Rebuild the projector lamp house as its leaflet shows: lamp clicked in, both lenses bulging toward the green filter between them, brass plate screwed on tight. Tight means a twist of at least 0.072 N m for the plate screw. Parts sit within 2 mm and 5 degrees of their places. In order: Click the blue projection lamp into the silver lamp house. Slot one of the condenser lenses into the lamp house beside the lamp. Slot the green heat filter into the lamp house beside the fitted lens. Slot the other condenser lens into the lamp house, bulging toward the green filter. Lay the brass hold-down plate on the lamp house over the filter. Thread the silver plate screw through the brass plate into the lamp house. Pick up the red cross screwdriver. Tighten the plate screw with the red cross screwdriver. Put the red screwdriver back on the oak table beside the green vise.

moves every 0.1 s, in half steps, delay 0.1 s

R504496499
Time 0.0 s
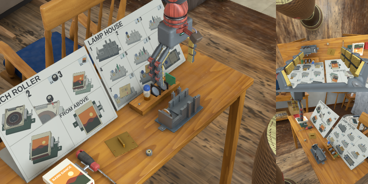C541 R522708503501600500427501431132e613592478

B500504500
B500515500
R500498498 B500529500
B500540500
B500546500
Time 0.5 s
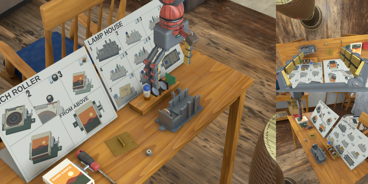C541 R517707499501600500427500431132e608592474

B500545500
B500539500
B500527500
hold
hold
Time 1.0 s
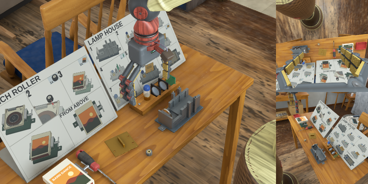C541 R502708485501600500427501431132e594592461

hold
hold
hold
R497514519500484500460
R503528548500468500460
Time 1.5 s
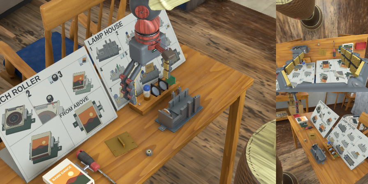C541 R503708485501600500428501431132e593592460

R504546577500452500460
R503554591502440502500
R500562598502434502500
R500562598502434502500
R500562598504434501460
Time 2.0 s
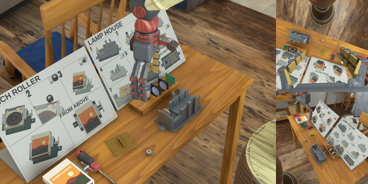C541 R502722506501600499469499405122e584595468

R500562600504432501460
R500562600504432501460
R500562600502432502460
R500562600502432502460
R500562600504432501460
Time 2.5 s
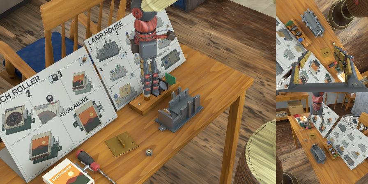C541 R501738531501600499529499404087e571603483

R500562600504432501463
R500562598502434502500
R500562598502434502500
R499558592502436502500
R500546575502448502500
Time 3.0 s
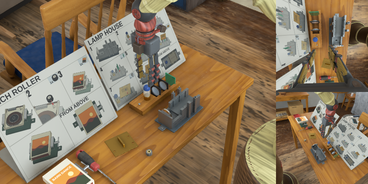C541 R501755557501600499577499437046e561616501

R500532555504462501500
R502514530504478501500
R502502510
hold
hold
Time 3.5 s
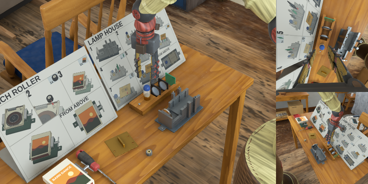C541 R500762566500600500590500457046e557623510

hold
hold
R502496500
R504494499
hold
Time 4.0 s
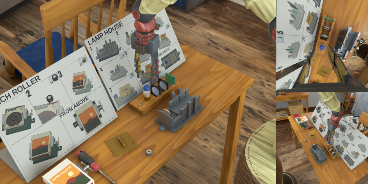C541 R500762566500600500590500457046e557623510

R504494499
hold
hold
R502514500
R502534500
R502552500
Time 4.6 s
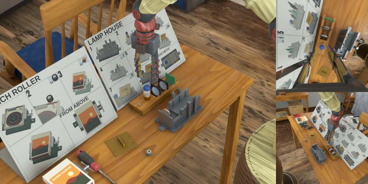C541 R500762566500600500590500457046e557624510

R502554502500500502469
R504548499
R504536499
R502518500
hold
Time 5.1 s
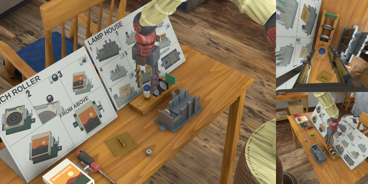C541 R500775566500600500590500457042e553630514

hold
hold
hold
hold
R504470499498500500500
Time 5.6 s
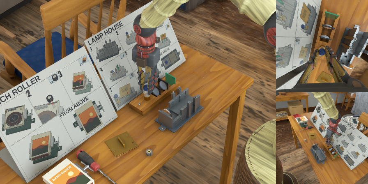C541 R500776566500600500590500457025e553631514

R506444497
R516418487494502501500
R531416468490502500500
R551440446490500500500
R570472426490500500500
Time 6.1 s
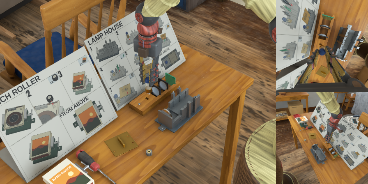C541 R503763564499600497590500456025e559622509

R579496414488500500500
R576502419488500500500
R561526436490500500500
R539550460490500500500
R519560482
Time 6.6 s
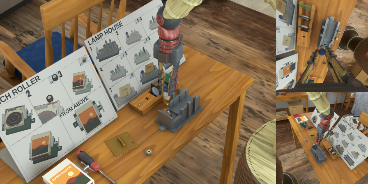C541 R520761545498599489590497456025e569613501

R506552497
R504528499
hold
hold
hold
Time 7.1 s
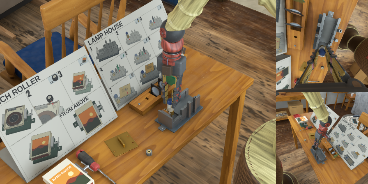C541 R522772543498599486590495456025e566619506

R502504498
R502510498500500498500
R504510497
R502504500
R503500504
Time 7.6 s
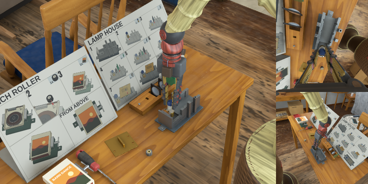C541 R522774542499599486590494456025e565620506

R501498508502500502500
R502498502508500500500
R502500491514500499500
R501500484520500498500
R501500484518500499500
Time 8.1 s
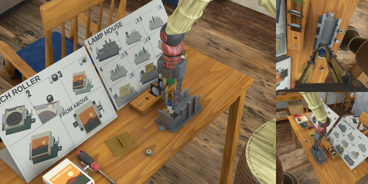C541 R522774542499600491590497456025e565619505

R500498490512500500500
hold
hold
hold
R504506499
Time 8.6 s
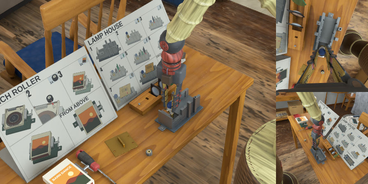C541 R522775540500600500590500456025e564617501

R504514497
R504520499
R502518500
R502516500
R502514500
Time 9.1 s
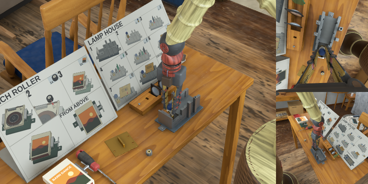C541 R522777540500600500590500456025e563619502

R502500500
R502488500
R502486500
hold
hold
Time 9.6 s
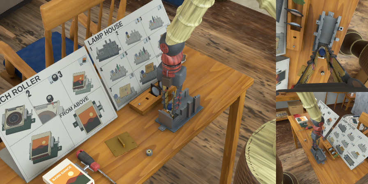C541 R522777540500600500590500456025e563619501

R502490500500500500511
R502496500
hold
hold
hold
R504500499
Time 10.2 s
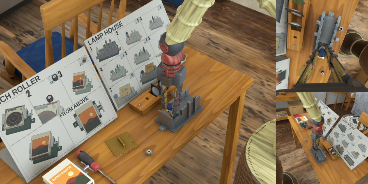C541 R522777540500600500590500456033e563619501

hold
hold
hold
hold
R502472500
R502448502500504500484
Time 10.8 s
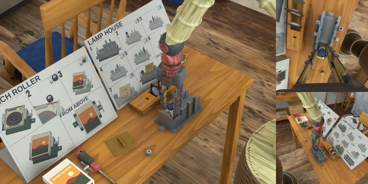C541 R522777540500600500590500456036e563619501

R500438508500524502500
R497450517500548500500
R488470543498570500500
R478488567498582500500
R474498580498588500500
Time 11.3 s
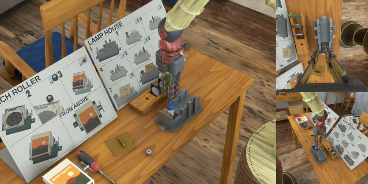C541 R520766546499600500567500426020e567614499

R473496582500590500500
R476494580502592500500
R476494578502592502500
R477502572500590502500
R478510567500588502500
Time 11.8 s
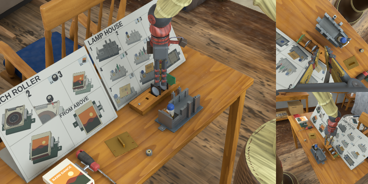C541 R512766568500600500485500401020e562623512

R485524548500582500500
R491534530502572500500
R498534511502556502500
R502526502502538502500
R504514499500520502500
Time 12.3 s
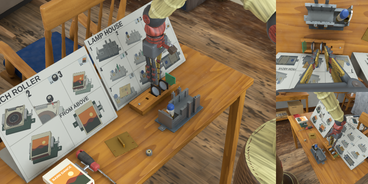C541 R509773576500600500436500423020e559630518

hold
hold
hold
R502510498
R502526498500500500480
R502534498
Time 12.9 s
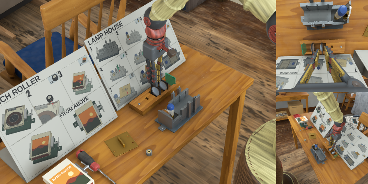C541 R509776576500600500432500427020e558631519

R500528500
R502514500
hold
hold
R502496498
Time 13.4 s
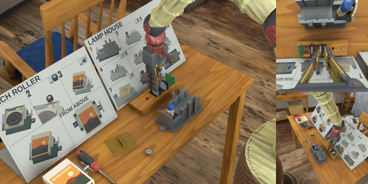C541 R509782576500600500432500427013e556635521

hold
hold
hold
R502472500
R502442500500502500500
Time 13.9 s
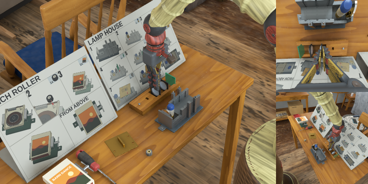C541 R509782575500600500432500427003e556635520

R502408500500502498500
R507396493497500496500
R520396476495500497500
R534410455495502495500
R552442431495502495500
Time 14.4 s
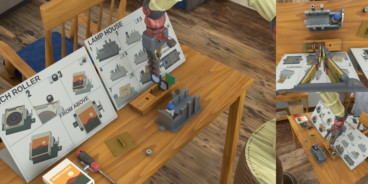C541 R510762574501600499432500427003e562623513

R563474413495500495500
R567494404493500495500
R564500409
R549522434495502495500
R529544462
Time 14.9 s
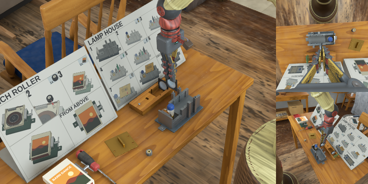C541 R525754553504600496431500428003e572611500

R512554486
R504548497
R504528499
R506508497
hold
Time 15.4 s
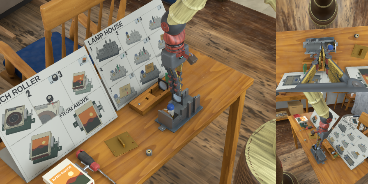C541 R528766548507600494430500428003e569615503

hold
R502502500
R502506500500500498500
R504506497
R504502497
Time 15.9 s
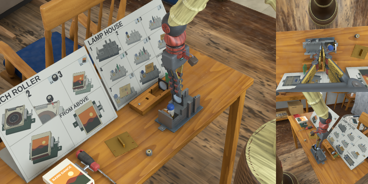C541 R528766548507600495430501428003e569615503

R504500499
R505498503
R503498506
R501500504
R502500500505500505500
